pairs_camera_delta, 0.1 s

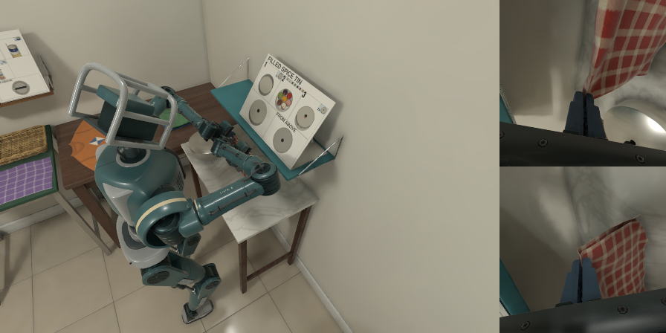R 11 -35 1205, 62 19 76, -60 74 30, 2. L -88 -161 1326, 45 -3 89, -63 70 34, 2. Base. Camera 1084, 1 -67 -74

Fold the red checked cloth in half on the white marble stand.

R: position x=-27 y=+19 z=-3 rotation rx=-2.6 ry=-3.0 rz=+3.0 grip=+1 | L: position x=-25 y=+18 z=-3 rotation rx=-2.5 ry=-3.1 rz=+2.8 grip=-2 | base forward=+0 left=+0 turn_left=+0.0
